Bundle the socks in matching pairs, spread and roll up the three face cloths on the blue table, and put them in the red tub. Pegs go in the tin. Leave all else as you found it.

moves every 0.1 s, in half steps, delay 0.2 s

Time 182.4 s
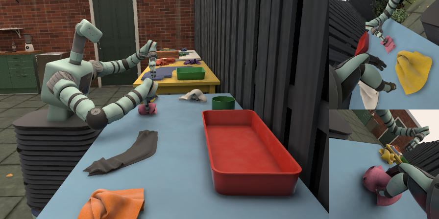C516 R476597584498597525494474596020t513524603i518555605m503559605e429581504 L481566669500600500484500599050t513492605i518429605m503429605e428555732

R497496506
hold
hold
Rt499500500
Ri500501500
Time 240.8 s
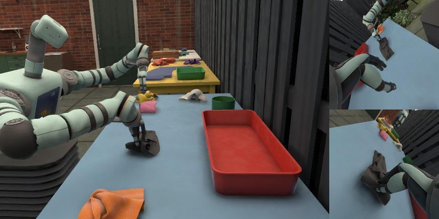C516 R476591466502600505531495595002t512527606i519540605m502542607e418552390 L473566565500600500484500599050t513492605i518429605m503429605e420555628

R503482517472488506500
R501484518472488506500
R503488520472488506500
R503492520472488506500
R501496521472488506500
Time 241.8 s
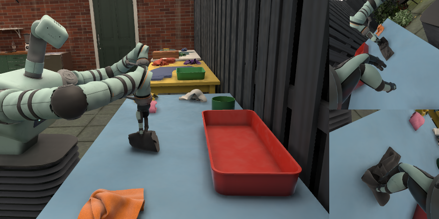C516 R478588476497587451507549587001t512527606i518540605m502541607e439539417 L473566565500600500484500599050t513492605i518429605m503429605e420555628

R499504527472488500500
R500504525472490500500
R499506524472490500500
R497510523470490499500
R497514520472490497500
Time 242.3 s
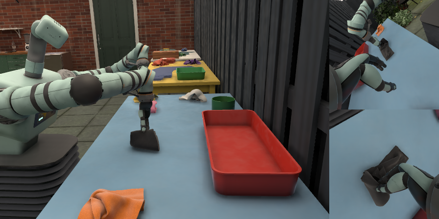C516 R479589483502570429498571570001t512527606i518540605m502541606e444535435 L473566565500600500484500599050t513492605i518429605m503429605e420555628

R497514517476490499500
R496512513479492499500
R497508508484496499500
R497504506490498499500
R496502501496498499500
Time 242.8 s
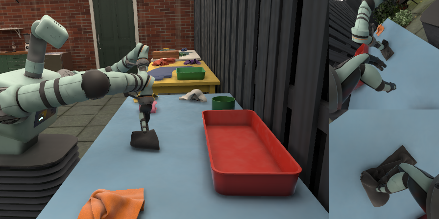C516 R479592487508553416494585553001t512527606i518539605m502540606e445535448 L473566565500600500484500599050t513492605i518429605m503429605e420555628

hold
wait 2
R499496499
hold
R497496500
R497496503
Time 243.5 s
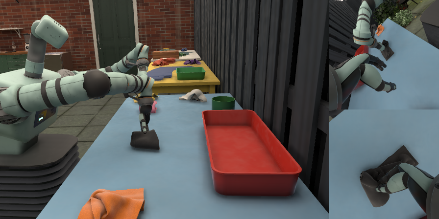C516 R479593487509551414494586550001t512527606i518539605m502540606e445535451 L473566565500600500484500599050t513492605i518429605m503429605e420555628

R497496506
R497496508
R496496510499500499500
R496496513
R497496511
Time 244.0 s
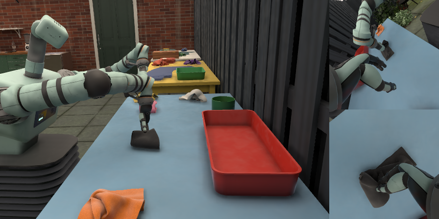C516 R479593489509550414494586550001t512527606i518539605m502540606e445535452 L473566565500600500484500599050t513492605i518429605m503429605e420555628

R497496506
R497496503
hold
hold
hold
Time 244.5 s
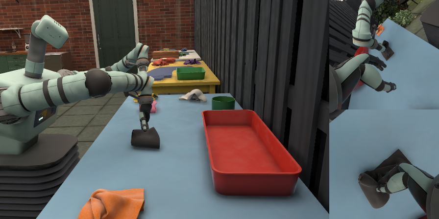C516 R479593492509550414495587550001t512527606i518539605m502540606e445535455 L473566565500600500484500599050t513492605i518429605m503429605e420555628

hold
hold
R497498497
hold
hold
R497496497
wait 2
Rt501515495i499498499m501499498
Rt500504497i500508501m501508499
Rt500497498i500514501m501514500
Rt500495498i500516500m501513499
Ri499514498
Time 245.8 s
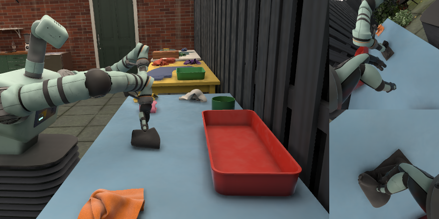C516 R479593492510550414495587550004t512528605i518543606m503545606e445535455 L473566565500600500484500599050t513492605i518429605m503429605e420555628

Rt500497500i500506499
Ri500501500m500501500
hold
hold
Rt500501500
